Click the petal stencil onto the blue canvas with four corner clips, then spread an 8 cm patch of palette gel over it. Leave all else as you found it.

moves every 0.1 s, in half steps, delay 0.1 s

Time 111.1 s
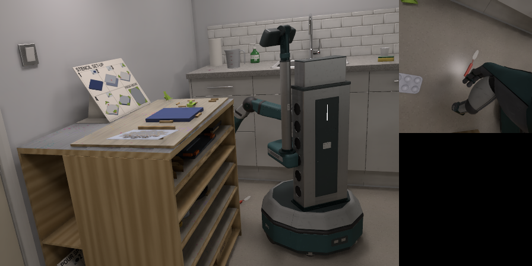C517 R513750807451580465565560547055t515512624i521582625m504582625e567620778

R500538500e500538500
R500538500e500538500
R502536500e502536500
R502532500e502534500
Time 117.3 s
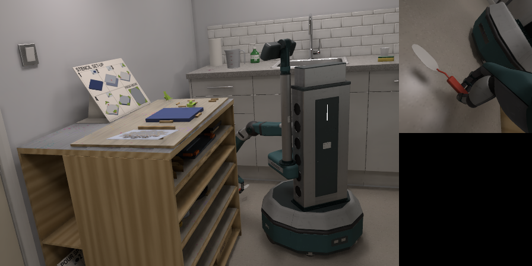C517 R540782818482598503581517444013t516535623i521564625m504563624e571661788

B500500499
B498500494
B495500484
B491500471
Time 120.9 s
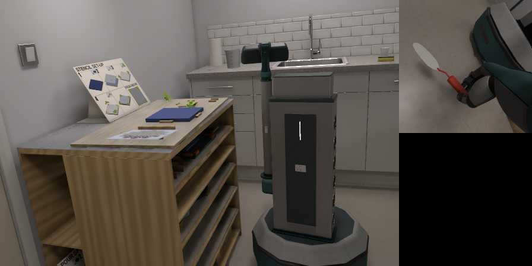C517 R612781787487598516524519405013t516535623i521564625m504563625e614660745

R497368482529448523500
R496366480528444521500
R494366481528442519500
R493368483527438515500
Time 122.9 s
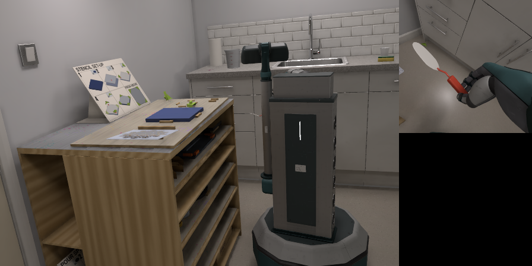C517 R599639776476594477524529593013t516535623i521564625m504563625e620574674

R458368484514436479500
R453370480515438481500
R443376476513442481500
R432380472511444484500
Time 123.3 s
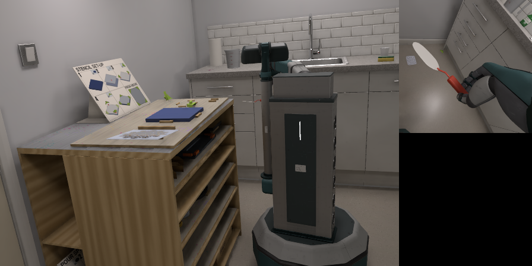C517 R592611773500598482483517597013t516535623i521564625m504563625e620574670

R422390466510450488500
R413400460508454490500
R405412451505458493500
R400430444503460495500
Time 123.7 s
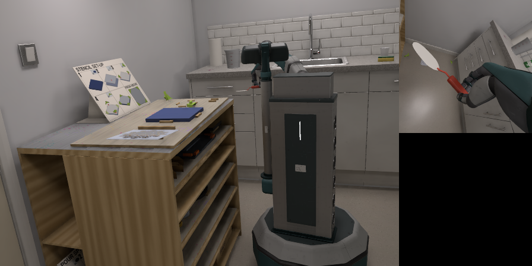C517 R577588766514599493450513586013t516535623i521564625m504563625e617574674

R395448432504462497500
R396464426502464498500
R398480422500466498500
R399490418498468500500
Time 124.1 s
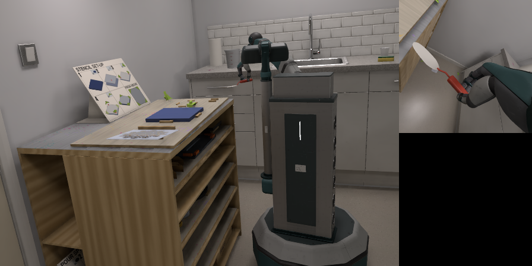C517 R557577753518598500429513569013t516535623i521564625m505563625e611576677

R400498415498470500500
R403504417498470500500
R405506416498472502500
R409508418498474502500
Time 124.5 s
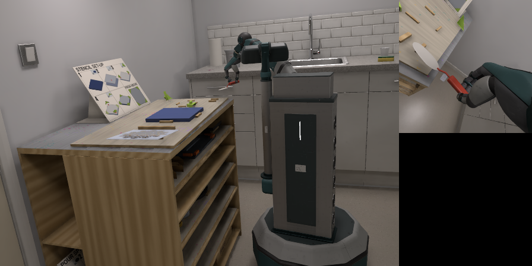C517 R538577737519598504415514551013t516535623i521564625m505563625e606576675

R415510418498476502500
R421514419498476500500
R428518420498478500500
R430522424498478502500
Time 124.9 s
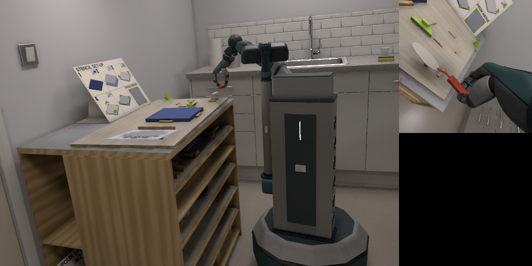C517 R523578722517598507407514535013t516535623i521564625m505563625e602577673

R437522426498480502500
R442522432498482502500
R458516451498488500500m500493497
R479508474
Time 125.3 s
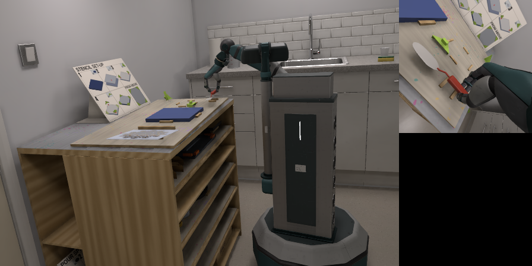C517 R511582708515598510403513521013t516535623i521564625m505563625e599577671

hold
hold
R498500498500500502500
hold
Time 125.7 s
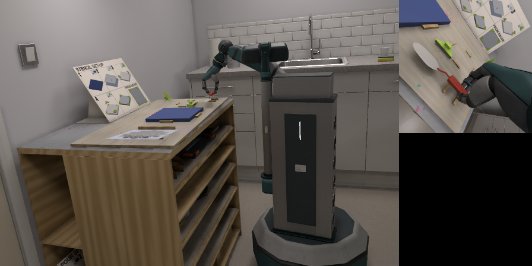C517 R509583706515598509403513520013t516535623i521564625m504563625e597577671

hold
R504518497503496504500
R506534497507492505500
R507528497505494505500
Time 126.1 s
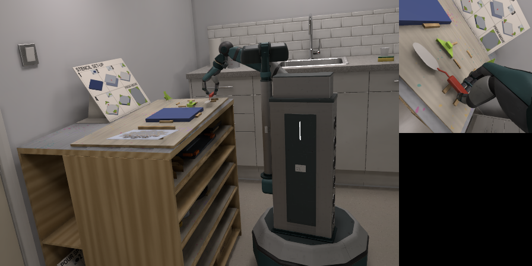C517 R509585706514598511402511518013t516535623i521564625m504563625e600577670

R502518498
R500508498
R500504500
hold
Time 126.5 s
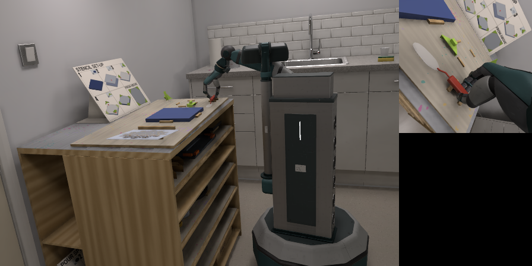C517 R509589706512598513402509517013t516535623i521564625m504563625e605575667

hold
R500500500
hold
R500500500500502500500t501511496i500492498m500495498
Rt500504499i500497499m500498499
R500500500500500500500t500499500i500501500m500501500
Rt500497500i500503500m500503500
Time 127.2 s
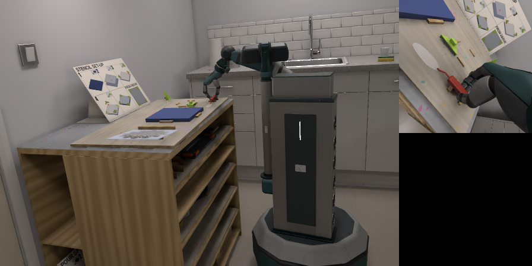C517 R510589706512598513402509518014t516535623i521564625m504563625e605575667

Rt500495500i500505500m500505500
Rt500490501i500508500m500508500
Rt500490501i500504500m500506500
Ri500502500m500503500
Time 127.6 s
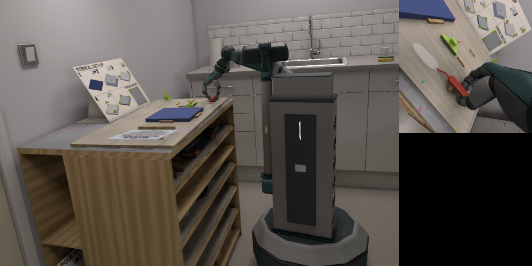C517 R510589706512598513402509517028t516527624i521571625m504570625e605575667

Rt499497500
hold
R502496500
R502480500
R506460499t500497500i500502500m500502500
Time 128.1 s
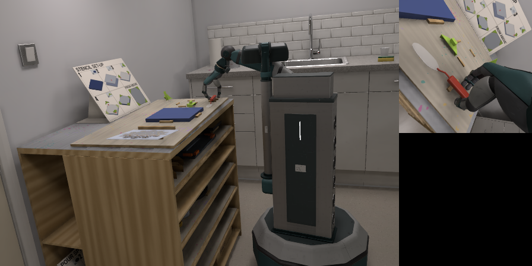C517 R510589706512598513402509517033t515523624i521572625m504572625e605575667

R509446496500500502500
R515446493501500504500t500493500i500506500m500506500
R511466496t500493500i500506500m500506500
R504488499500500502500i500505500m500505500
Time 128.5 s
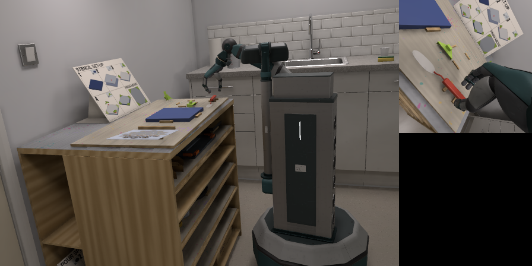C517 R511579705510599514402508518039t515520624i521574625m504574625e602576668

hold
hold
hold
hold
B504500500
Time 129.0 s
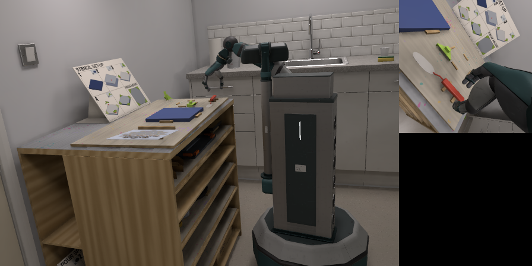C517 R512578705510599514402507518049t515514624i521579625m504579625e602576668

B517500500
B533500500
B543500500
B542500500
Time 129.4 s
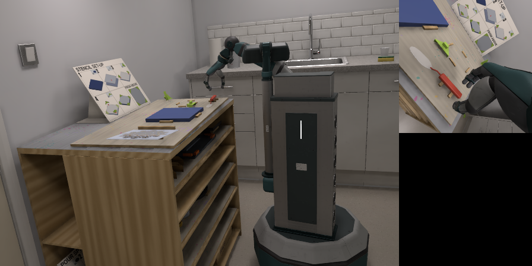C517 R515578711510599514402507518049t515514624i521579625m504579625e605576674

B533500500
B517500500
B507500503
B506500510
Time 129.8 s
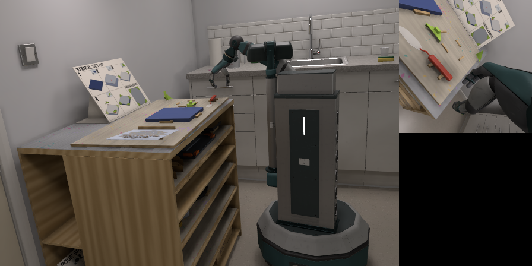C517 R521578723509599514402507518049t515514624i521579625m504579625e612576686

B513500519
B520500527
R500500500 B526501535
B531501543
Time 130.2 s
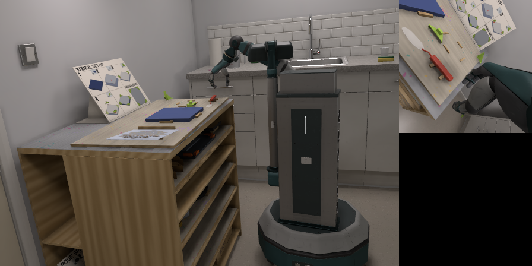C517 R521578723509599514401507513049t515514624i521579625m504579625e613576690

R500500498 B536502550
B541502556
B545503561
B549503566
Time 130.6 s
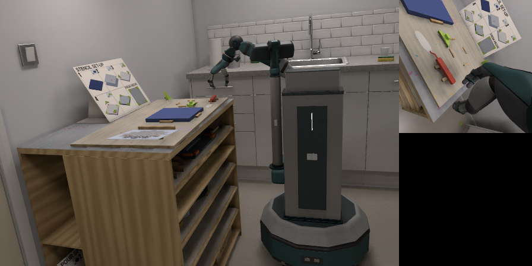C517 R519578720507599515400507499049t515514624i521579625m504579625e615576702

B553504572
R500500500 B556504576
B559504579
B561505581
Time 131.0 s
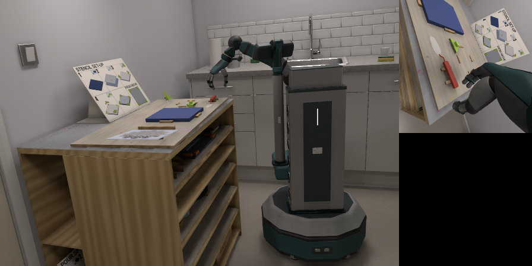C517 R518578718503599516403507478049t515514624i521579625m504579625e616576719

B563505585
B563505584
B563505584
R502500498 B563505585
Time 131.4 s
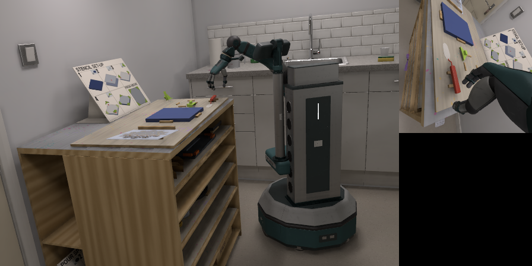C517 R518578715499599517411507455049t515514624i521579625m504579625e612576740

B562505583
B560505581
B558505578
B555505575
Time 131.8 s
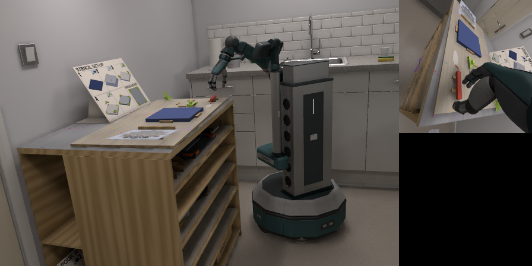C517 R518578711495599516425507434049t515514624i521579625m504579625e603576759

B552504570
B549504564
B545503558
R500500500 B540503552
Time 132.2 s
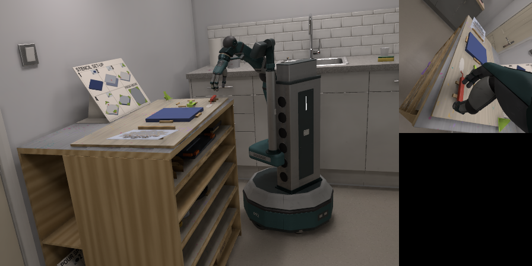C517 R519578709492599515441507420049t515514624i521579625m504579625e592576773

B535503546
B529502539
B524502529
R500498500 B518501521
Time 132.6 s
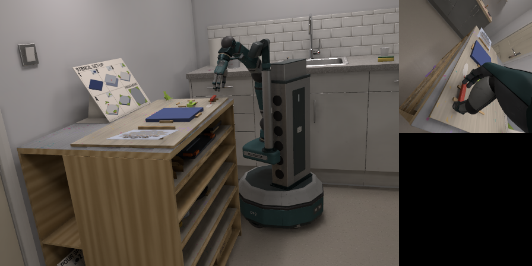C517 R519578707490599513453507412049t515514624i521579625m504579625e582576782

B512501514
R498500500 B506501508
B502501508
B500501518
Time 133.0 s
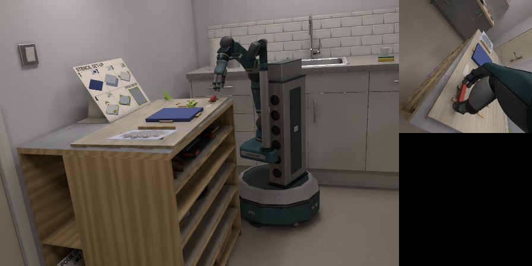C517 R519578707489599513457507410049t515514624i521579625m504579625e578576784

R502500500 B499501535
B499501551
R502500500 B500501563
B500501570
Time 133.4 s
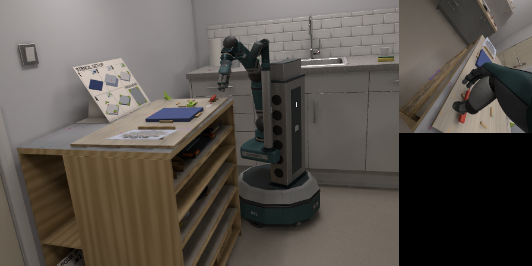C517 R526578700488599512465507407049t515514624i521579625m504579625e579576782

B500501573
B500501572
B500501567
B499501557
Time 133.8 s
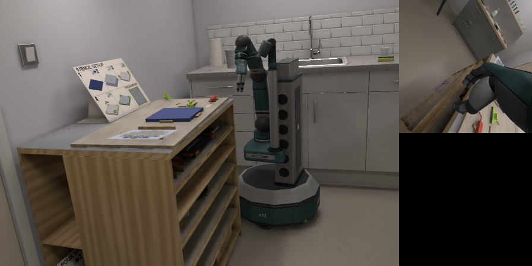C517 R547578686486599509485507401049t515514624i521579625m504579625e581576778

B499501545
B499501531
B499501515
R498500500
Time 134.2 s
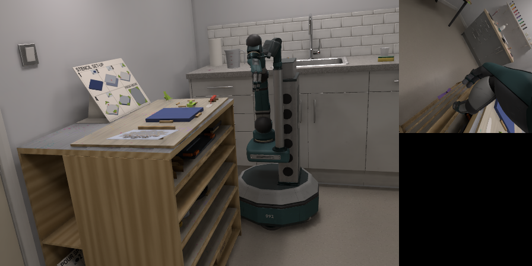C517 R562578680485599507499507400049t515514624i521579625m504579625e583576775

hold
hold
hold
Ri499501500 B500500500
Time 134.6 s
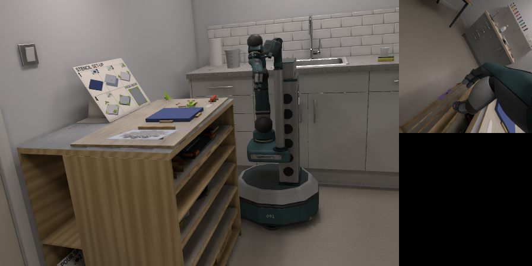C517 R562578680485599507499507400049t515514624i521579625m504579625e583576775

Rt500494501i498507501m500492497
Rt500485501i497517501m500477482
Rt500478500i495522499m501468464
Rt501480498i496519497m502476458
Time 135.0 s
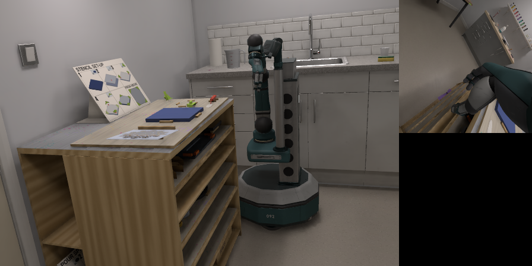C517 R562578680485599507499507400057t515505625i519591627m504563615e583576775

Rt500487498m502487471
hold
Rm500498493
Rm500500495
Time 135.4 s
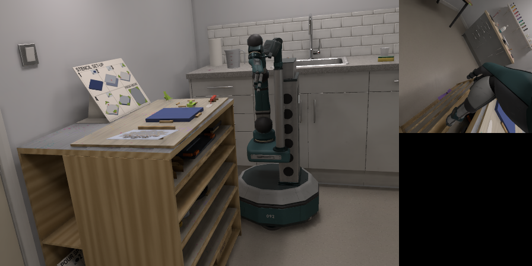C517 R562578680485599507499507400071t515488623i516605624m506543579e583576775

hold
hold
R449496502491520496500t501506502i500494502
R399494503482540493500t501508502i500490503m500500499
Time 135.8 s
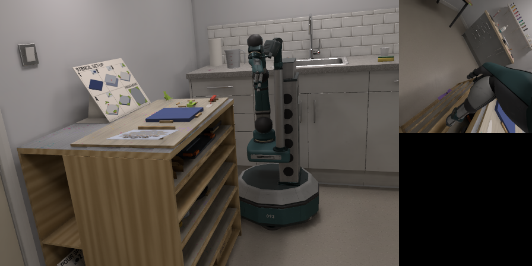C517 R562578679485599507498507400071t515488623i516605624m506544574e583576775

R375494506480550492500t500505501i499495501m500499500
R374492510478550492500t500504501i500494501m500500499
R371492518478550492500t500507501i500493501m500500497
R373492526478550492500t500499500i500502500m500501500
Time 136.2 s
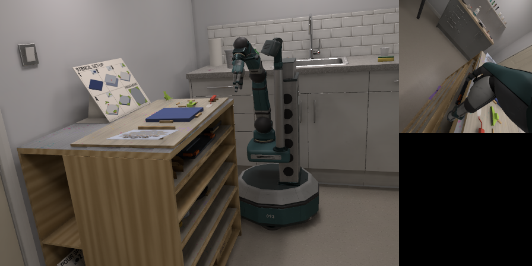C517 R537576680493600496464494407060t515495625i515596626m506543574e580576777

R375494536478550490500t500498499m500500501
R376496546476552490500
R378496556475552488500
R382496563477552488500
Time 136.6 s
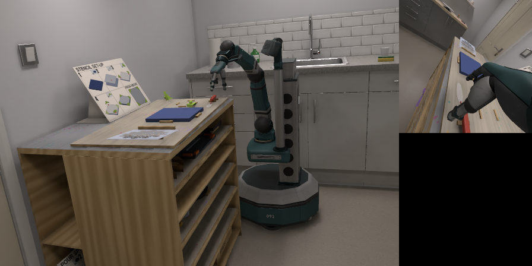C517 R513575687497598482432484428062t515495624i515599626m506544574e577575780

R384498567477550488500
R390498572478550490500
R394498575478548490500
R401498578478546490500
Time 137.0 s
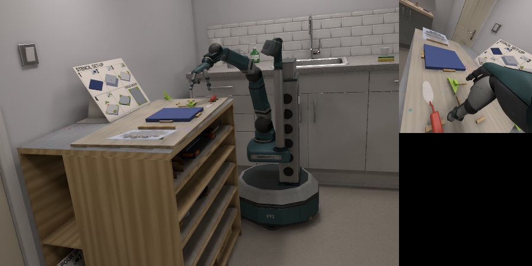C517 R490575699497594467410483460062t515494624i515600626m506544574e574575783

R405500579480544490500
R410500584480544490500
R416500585482542489500
R423500588482540489500
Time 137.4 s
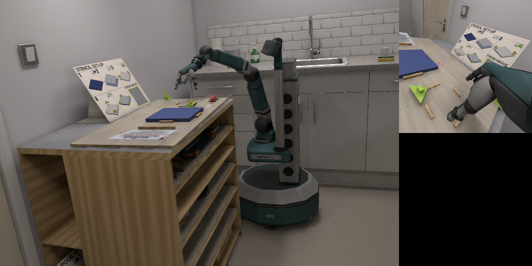C517 R472575714492589455401487492062t515494624i515600626m506544574e571576785

R427502589484538491500
R432502592484538491500
R434502590484536491500
R440502583486534490500
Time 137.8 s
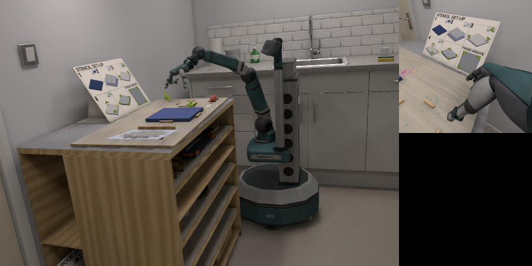C517 R458575731485584447402495520062t515494624i515600626m506544574e567576786

R460502557491522494500
R481498528
hold
hold
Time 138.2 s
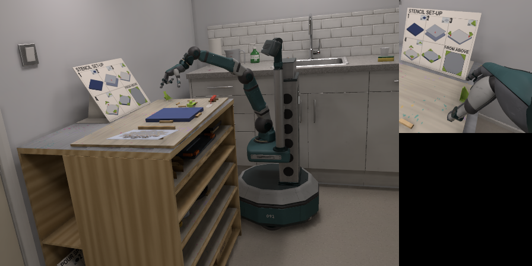C517 R451575740481581445406500533062t515494624i515600626m506544574e563578787

hold
hold
R502524502
R506544501
R510544500498500500500
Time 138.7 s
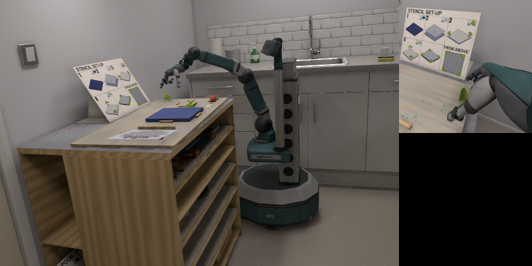C517 R451576740481581445406500533062t515494624i515600626m506544574e564577788

R516532497496500501500
R519516494496500501500
R521504492496500501500
R520498490494500501500
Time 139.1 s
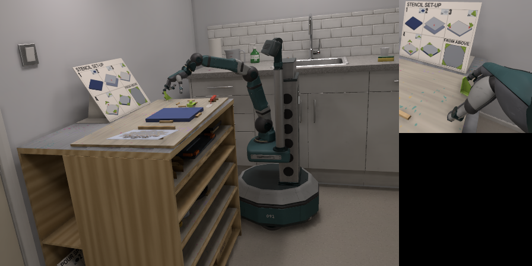C517 R454583740480580444406500533062t515494624i515600626m506544574e571575790

R520494490494500501500
R520492490496500501500
R520496490496500501500
R522498490494500503500
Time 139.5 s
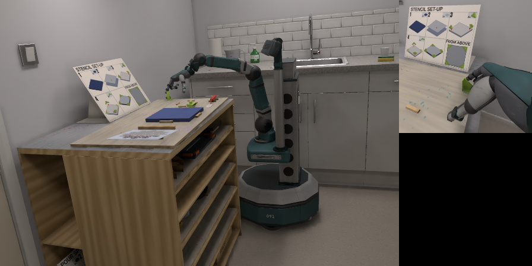C517 R458583738479578441406500533062t515494624i515600626m506544574e575574791

R522502490494500503500
R522502490494500501500
R520502490494500501500
R517482493
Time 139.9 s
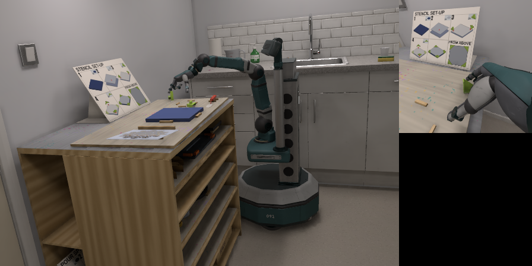C517 R462583735478575438406500533062t515494624i515600626m506544574e580574792

R511466496498500500500
R504470497498500500500
R502484498
hold
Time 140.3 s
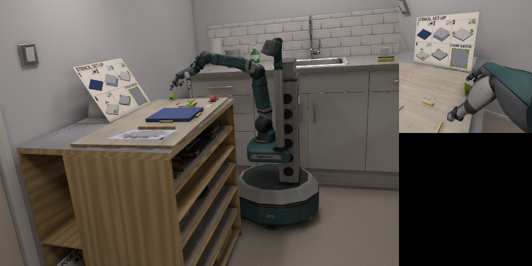C517 R465578734477573436406500533062t515494624i515600626m506544574e581574793

hold
hold
R509498494521486494500
R517496491537472491500
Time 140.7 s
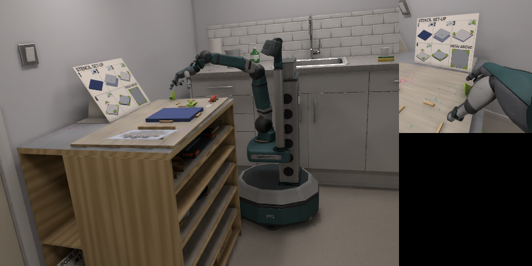C517 R465577734477573436406500533062t515494624i515600626m506544574e581574793

R513502491529476492500
R507508497
R502512498
R502512500500500500500
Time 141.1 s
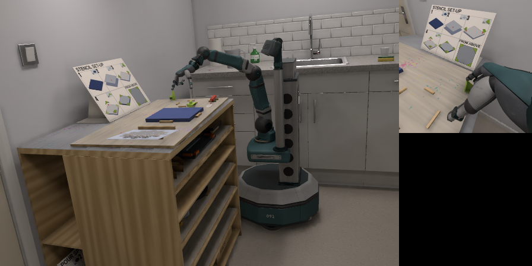C517 R467578733489585448402500520062t515494624i515600626m506544574e575574790

R509508502
R517504505
R519502504
R519504504498500498500i499498500
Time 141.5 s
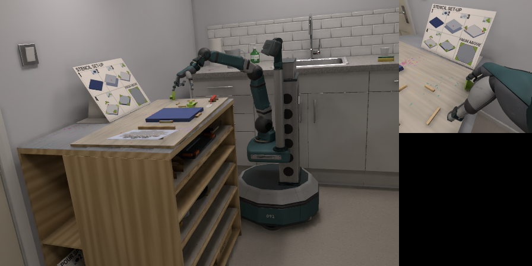C517 R469579734489585448402499519063t515494624i516601625m506544574e578574791

R519506504
R521508504
R519510503i499499499
R519510503
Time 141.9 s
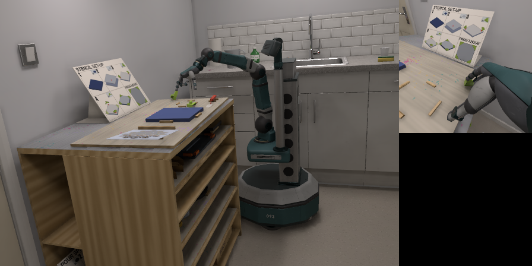C517 R473580735489584447402499520062t515494624i516599625m506544574e582573793

R519508504i500501500
R519508504498500500500
R517504505
R517496505
